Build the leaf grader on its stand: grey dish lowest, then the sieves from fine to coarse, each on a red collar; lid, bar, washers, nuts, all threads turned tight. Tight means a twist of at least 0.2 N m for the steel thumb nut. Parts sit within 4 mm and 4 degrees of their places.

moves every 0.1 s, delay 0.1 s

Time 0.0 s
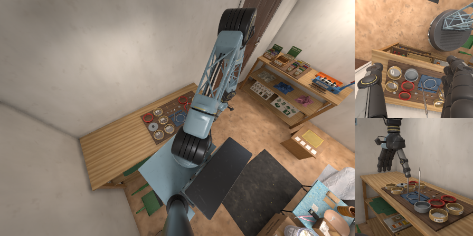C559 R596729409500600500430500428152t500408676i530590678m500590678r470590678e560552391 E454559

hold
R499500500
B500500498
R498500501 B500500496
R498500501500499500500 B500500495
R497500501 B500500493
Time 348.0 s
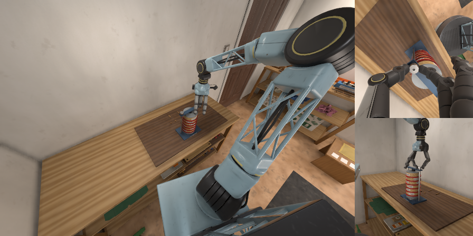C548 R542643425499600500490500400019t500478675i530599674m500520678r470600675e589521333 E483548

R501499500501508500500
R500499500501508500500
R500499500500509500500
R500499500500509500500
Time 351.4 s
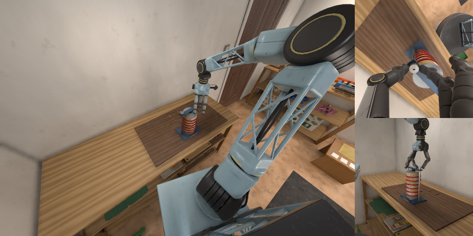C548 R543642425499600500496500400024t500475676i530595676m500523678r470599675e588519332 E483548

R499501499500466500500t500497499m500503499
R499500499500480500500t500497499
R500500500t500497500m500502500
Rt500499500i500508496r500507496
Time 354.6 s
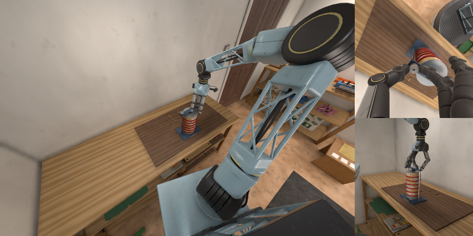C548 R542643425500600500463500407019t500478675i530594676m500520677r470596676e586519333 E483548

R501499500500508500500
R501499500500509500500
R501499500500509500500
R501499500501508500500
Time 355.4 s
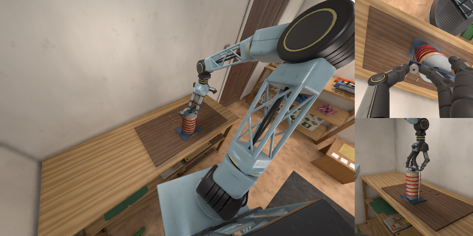C548 R542643425500600500441500419019t500478675i530594676m500520677r470596676e582517332 E483548

hold
R501499500500501500500
hold
hold
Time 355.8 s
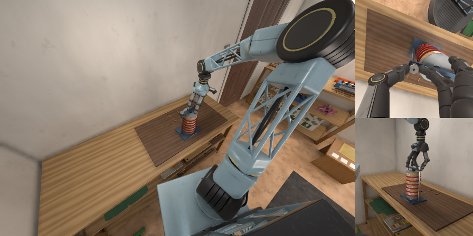C548 R542643425499600500438499422019t500478675i530594676m500520677r470596676e582517332 E483548

R501499500500506499500t500523490m500463481r500499500
R501499500500512499500t500520492m500468485
R501499500500519500500t500517493m500471487r500499500
R501499500500526500500t500515494m500473489
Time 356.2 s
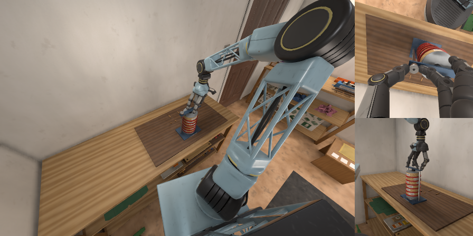C548 R542643425500600500429500430020t500478675i530594676m500520678r470595676e580516332 E483548

R501499500500533500500t500514495m500475490
R501499500500539500500t500513495m500476490
R501499499500543499500t500512496m500477491
R501499499500545499500m500478491
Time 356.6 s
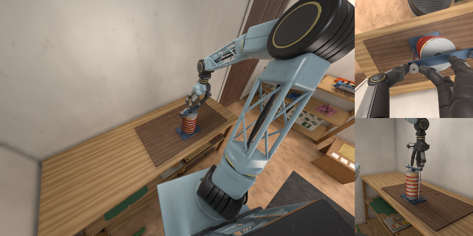C548 R542643425499600500403499475020t500478675i530594676m500521678r470594676e574514331 E483548

R500499499500546499500t500511496m500479491e485495497
R501499499500546500500m500479492
R501499499500546500500
R500499499500546500500m500479492
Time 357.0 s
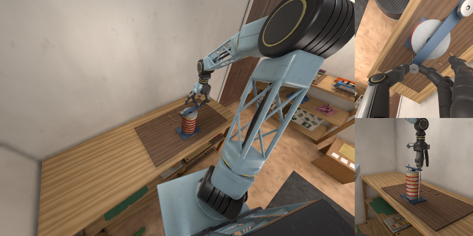C548 R542643425499600500410499543021t500477675i530594676m500521678r470594676e567512330 E483548

R501499499500546500500
R501499499499544500500
R500499499499543500500
R500499499500544499500
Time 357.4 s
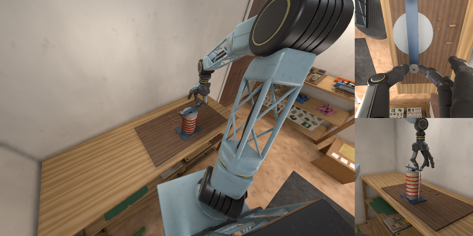C548 R543643425499600500457500590021t500477675i530594676m500521678r470594676e561510329 E483548

R500499498500544499500
R500499499500543500500e492498499
R500499499500543500500
R500499499500544500500
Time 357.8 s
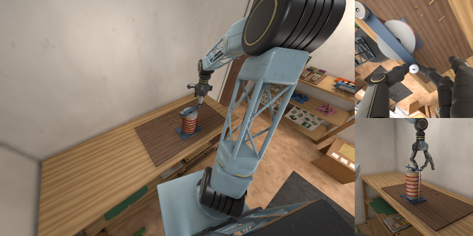C548 R543643425500600500521500598021t500477675i530594676m500521678r470594676e555509329 E483548

R500499499499544500500
R500499499499543500500
R500499499500543500500
R499499499500544500500
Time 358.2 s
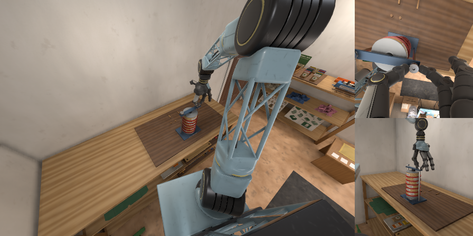C548 R543643425500600500577500564021t500477675i530594676m500521678r470594676e551509329 E483548

R499499499500544500500
R499499500500543500500e494500500
R500499500500543500500
R500499500500544500500
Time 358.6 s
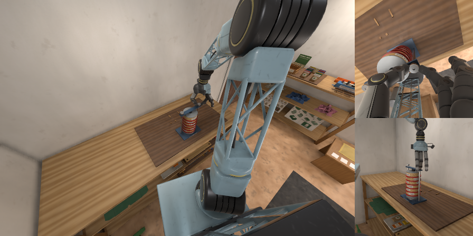C548 R543643425500600500600500503021t500477676i530594676m500520678r470594676e547509329 E483548

R499499500500544500500
R500499500500544500500
R500499500500543500500
R500499500500543500500
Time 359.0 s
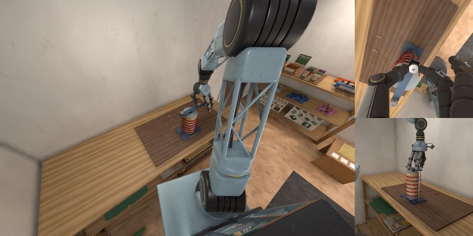C548 R542643425500600500580500441021t500476676i530594676m500520678r470594676e543509329 E483548

R500499501500544500500
R500499501500543500500
R500499501500533500500e497501501
R501499501500520500500
